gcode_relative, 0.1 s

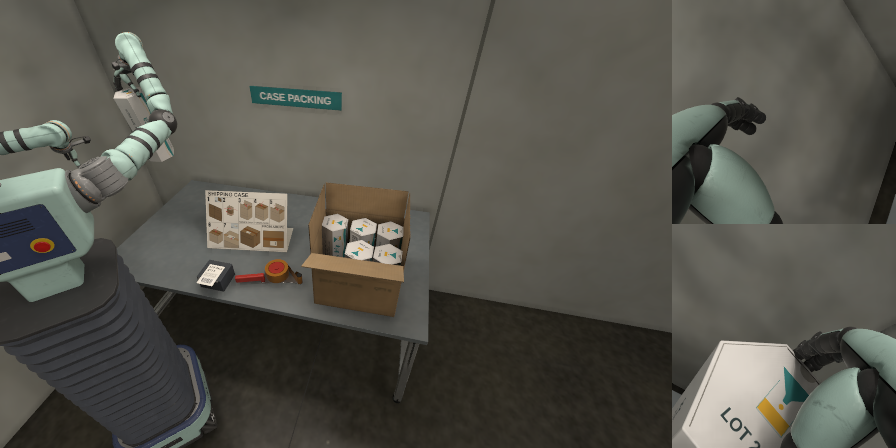R 507 -373 755, -1 1 -100, 85 53 0, 81, tips 13 -20 98, 18 96 100, 3 93 103. L 474 -100 525, 2 -2 -100, -96 -29 -2, 81, tips 13 32 89, 18 -110 90, 4 -111 90. Base. Camera -1017 -430 1157, 66 -39 -64, -51 -86 0

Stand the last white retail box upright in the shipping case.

T1 G91 G1 X-0.4 Y0.2 Z0.2
